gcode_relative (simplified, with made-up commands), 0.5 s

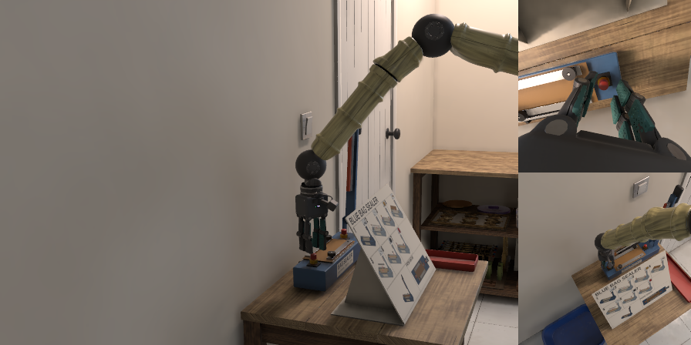R 807 -587 130, -1 0 -100, 96 29 -1, 35. Base. Camera 1432 1053 691, -27 -94 -19, -96 28 -3

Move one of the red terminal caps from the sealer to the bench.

G91 G1 X-2.1 Y-0.3 Z-18.5
